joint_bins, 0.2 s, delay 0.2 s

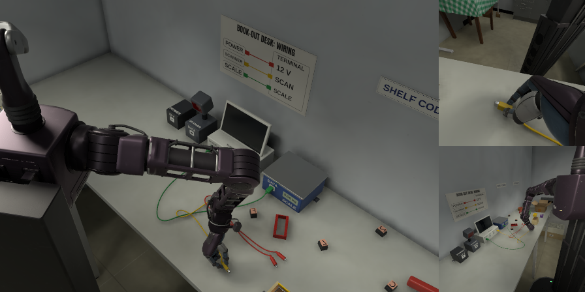R joints 51 77 -121 97 -95 50 82, 125 -424 19, -15 -48 -86, -62 72 -30, 0, tips 13 30 104, 14 47 105, 6 37 56, -8 34 50, -18 33 45. Torso joints 849. Base. Camera -549 -509 1139, 73 11 -68, 16 -99 1

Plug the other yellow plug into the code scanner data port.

123 128 128 137 99 129 158 0 128 128 128 128 128 128 128 128 127 128 128 127 128 128 128 128 128 128 128
